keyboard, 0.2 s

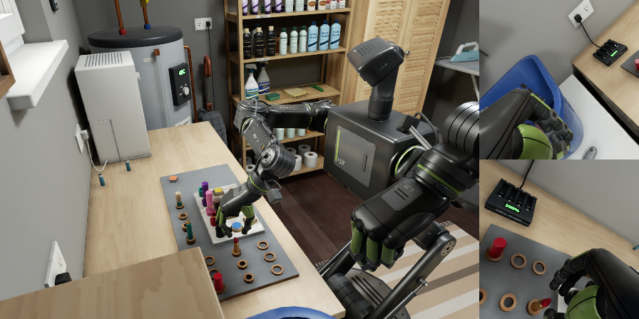R -25 577 644, 0 100 0, -100 0 -2, 23, tips 15 28 124, 24 66 125, 6 66 125, -10 41 66, -21 39 60. L 183 369 345, 0 100 -1, 97 0 23, 0, tips 15 -41 123, 24 -49 125, 6 -50 125, -10 -41 61, -22 -40 55. Camera 674, -2 49 87, 100 3 0

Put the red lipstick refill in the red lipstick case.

R> a1 f16 w2
